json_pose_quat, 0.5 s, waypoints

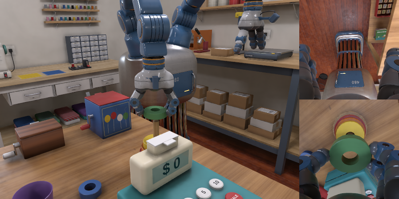R 467 -422 170, 0 0 -100, 58 82 0, 57, tips 0 -40 115, 16 39 117, -16 40 117. L 516 -18 318, 0 0 -100, 0 -100 0, 115, tips 0 72 116, 15 -71 117, -15 -71 117. Camera 923 -808 398, -74 60 -32, 64 77 -3
{"right": {"position": [0.467, -0.422, 0.170], "rotation": [0.000, 0.302, 0.953, 0.000], "gripper": 0.057, "thumb": [0.000, -0.040, 0.115], "index": [0.016, 0.039, 0.117], "middle": [-0.016, 0.040, 0.117]}, "left": {"position": [0.516, -0.018, 0.318], "rotation": [0.000, 1.000, 0.000, 0.000], "gripper": 0.115, "thumb": [0.000, 0.072, 0.116], "index": [0.015, -0.071, 0.117], "middle": [-0.015, -0.071, 0.117]}}

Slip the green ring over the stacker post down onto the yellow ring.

{"right": {"position": [0.467, -0.421, 0.143], "gripper": 0.043, "thumb": [0.000, -0.025, 0.112], "index": [0.009, 0.026, 0.113], "middle": [-0.009, 0.025, 0.113]}}
